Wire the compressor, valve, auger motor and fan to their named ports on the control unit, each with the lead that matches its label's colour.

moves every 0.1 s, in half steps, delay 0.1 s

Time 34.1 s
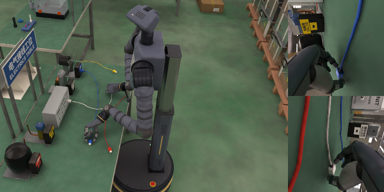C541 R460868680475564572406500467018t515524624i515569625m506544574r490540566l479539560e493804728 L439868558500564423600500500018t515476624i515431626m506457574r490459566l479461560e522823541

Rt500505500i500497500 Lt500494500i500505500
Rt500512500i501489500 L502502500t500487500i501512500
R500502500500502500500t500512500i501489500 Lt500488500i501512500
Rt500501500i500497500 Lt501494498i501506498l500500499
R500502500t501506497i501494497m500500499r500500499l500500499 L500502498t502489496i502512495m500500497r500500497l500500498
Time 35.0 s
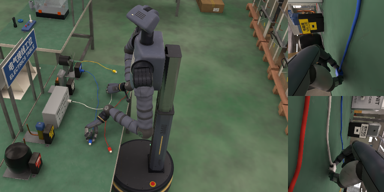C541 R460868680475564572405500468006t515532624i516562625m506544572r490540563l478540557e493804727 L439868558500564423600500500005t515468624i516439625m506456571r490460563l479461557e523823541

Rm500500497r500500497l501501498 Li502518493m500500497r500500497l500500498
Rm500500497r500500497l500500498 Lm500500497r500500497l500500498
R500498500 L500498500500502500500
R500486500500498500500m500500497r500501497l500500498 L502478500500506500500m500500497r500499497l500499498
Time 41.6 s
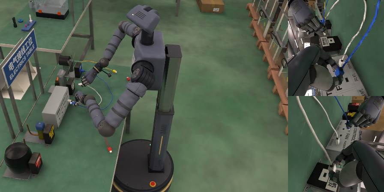C541 R410850673424564508490500401006t516533624i516562625m507545563r490543556l478542551e481769747 L405849620427568509489501401005t515467624i515438625m507455563r490457556l479459551e467799521

R472532502498498498500 L470528502500506478500
R474524504 L472524502500506480500
R480514504 L474516500
R484506504 L476508498500500496500
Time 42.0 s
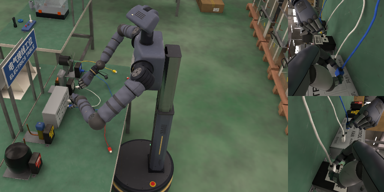C541 R403857673425566506491499400006t516533624i516561625m507545563r490543556l478542551e479775744 L398857621440579511485502401005t515467624i515438625m507455563r490457556l479459551e453787526

L488502500500500498500
hold
R500498500 L502500500
hold
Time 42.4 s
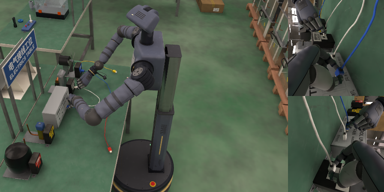C541 R401857674425566506491499400006t516533624i516561625m507545563r490543556l478542551e479776743 L396857621441580511485503401005t515467624i515438625m507455563r490457556l479459551e451785527

L500500500
R496500500 L498500500500500498500
R494500498 L496500500
R492500498 L492500502
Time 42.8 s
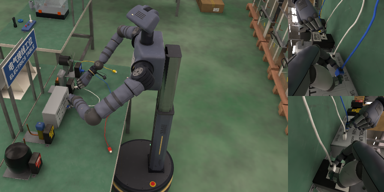C541 R401857674425566506491499400006t516533624i516561625m507545563r490543556l478542551e479776743 L396857621441580511485503401005t515467624i515438625m507455563r490457556l479459551e451785527

R490502498500498502500 L492502502
R488500500502496502500 L490500502500504504500
R488500504504496500500 L488500500498506510500
R482498504504494500500 L486502498498506516500
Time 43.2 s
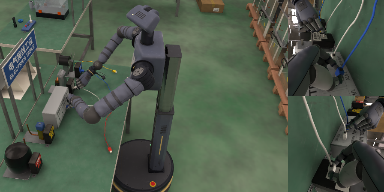C541 R399857674424565505493500400006t516532624i516561625m507545563r490543556l478542551e478777743 L394857621440579512483502401005t516467624i515438625m507455563r490457556l479459551e449783529

R482500504504494500500 L484504498498506518500
R484500502502496500500 L486504498498504512500t499481493
L486502498
L486502500500500502500
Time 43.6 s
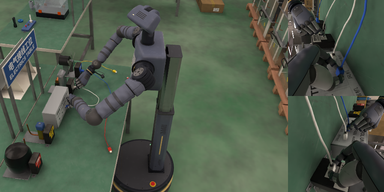C541 R398857674424565504497502400006t517532624i516561625m507545563r490543556l478542551e477776742 L394857621433573513479499402005t518467624i515438625m507455563r490457556l479459551e451786528

hold
Lt497482494
Rt500522492i503480493 L488502500500502500500t497478492i504523491
R484502502502500504500t500528488i504475489 L486502502500506498500t498473488i505529487
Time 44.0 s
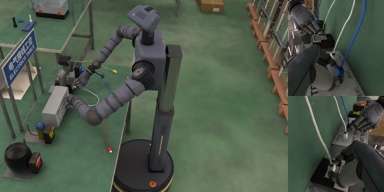C541 R398857674424565504497502400006t518532624i516561625m507545563r490543556l478542551e477776742 L393857621433573514479499402005t517467624i515438625m507455563r490457556l479459551e451786528

R482504502502500506500t501529488i504474489 L482500498498510496500t499472487i506530486
R478504502504496504500i504473488 L478500498496512498500
R470502504506494502500t500528488 L472502500496510500500
R464500506506492502500 L468502502494510502500
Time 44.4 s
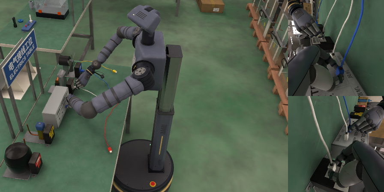C541 R398857674423564503500505400005t518534623i516561625m507545563r490543556l478542551e477777742 L393857621436575517472498404004t518466623i515438625m507455563r490457556l479459551e444776531

R462500506506492502500 L466502500494508502500
R466502506504494502500 L466502500496506502500t500472488
R464502504502496502500 L464502500496504502500
L464502500498502502500
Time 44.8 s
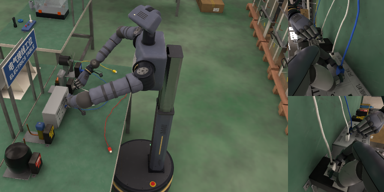C541 R396857674423564501506508400004t520534623i516562625m507545563r490543556l478542551e476777741 L391857621437575518466494406003t521465623i515438625m507455563r490457556l479459551e437765538

R464504504
R464504504502502502500
hold
hold
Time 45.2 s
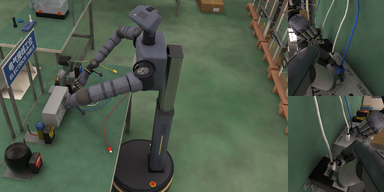C541 R396857674423564501506509401004t520535623i516562625m507545563r490543556l478542551e475776741 L391857621437575519465494407003t521465623i516438625m507455563r490457556l479459551e436763541

R472502502496508502500t499520492i503478491 L476504502504492502500t498480492i504523491
R480502500492514502500t499507498i501492498 L486504502508484500500t499493498i501508498
R488502498490518502500t500499500i500501500 L494504502512482498500t500501500i499499500
R496502498490518502500t501499500i501502500 L500504498512482500500t500501500i499498500
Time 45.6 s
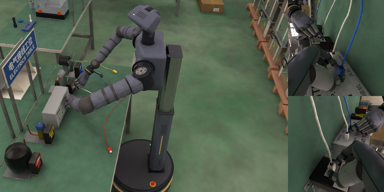C541 R396857674423564503500505400006t519533623i516562625m507545563r490543556l478542551e476776741 L391857621436575517472497404005t521466623i516437626m507455563r490457556l479459551e440771534

R500502498492514502500t500498500i500503500e504504500 L504504498508486500500t500502500i499497500
R506498498496508502500t500497500i500504500 L506502498504492500500t500503500i500496500
R512478498t498490500i500509500m500499505r500498503l500499502 L506496498t497511501i500491500m500500502r500502503l500500503
R520460500500502500500t496489500m500500506r500497504l500498505 L506492498t496511501i500493500m500500506r500503504l500501503
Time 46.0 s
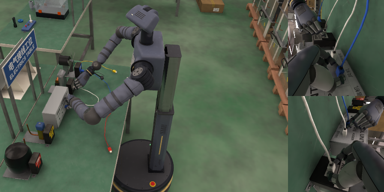C541 R397856674423563507491500400014t519527623i516568625m507545564r490542557l478541552e477775742 L392857621435574515480502402013t521472624i516431626m507455564r490457557l478459552e451785528

R530456506500512500500t496493501i499505501m500500506r500499505l500499504 L506486498t495508501m500500507r500502507l501502506
R536462514500524500500m500500506r500499503 L506484500m500500506l500502504
R536478522500532500500r500500502l501500502 L508482500t498501500m500501505r500501503l500500503
R534492526500536500500m500499503r500500502 L510480498r500500502l500500502
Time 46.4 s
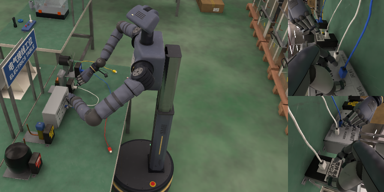C541 R403848676424563516479500402024t516520624i515574626m507544572r490541561l478540556e478768746 L393854621435574515480503402023t516480625i515427626m507456571r490460563l478461557e451785526

R534498526500538500500i500500499r500500502l500500502 L512480498500498500500m500500502r500500502
R532498526500538500500r500500502l500500502 L512478500500496500500r500500502
R530498526500538500500r500500502 L516482500500494502500l500500501
R530500526500538500500m499500501r500500502 L518484500500492502500
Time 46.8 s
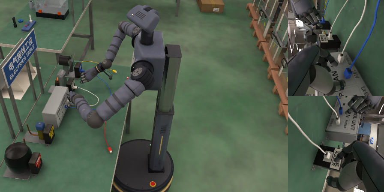C541 R411847683432563537452500412023t516520624i515573625m507543574r490541564l478540558e481769747 L396849620434574514482502402023t516479624i515427626m507456574r490460565l478461559e454786524

R530498526500538500500e498512494 L518488500498490502500
R530498526500538500500l501499501 L516492500498488502500
R530498526500538500500r500500501 L516496500500488502500
R530500526500538500500 L516496500500488502500
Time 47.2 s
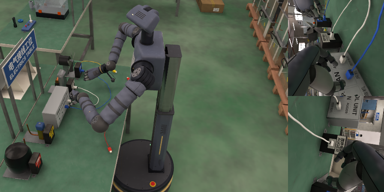C541 R418847689445564554429500429023t516520624i515574625m506543574r490540566l479539559e481771746 L400847620433573508490501401023t516479624i515427626m507456574r490460566l478461559e460793523

R528498528500538500500 L516496500498488502500
R528498528500538500500 L516498500498488502500
R528498528500540500500 L514498500500488502500
R528498528500538500500 L514498500500488502500
